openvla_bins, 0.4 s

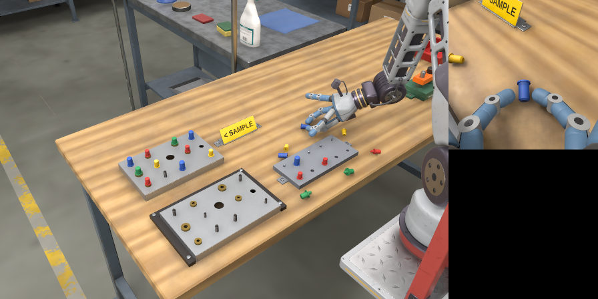R 259 -91 1273, -85 35 39, 10 -62 78, 126, tips 18 -104 128, 18 105 127, -18 18 146, -18 -18 146. Camera 757, -2 -78 -62

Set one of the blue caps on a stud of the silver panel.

127 130 130 128 128 128 255 128 128 128 128 128 128 128 128 128 128 128 128
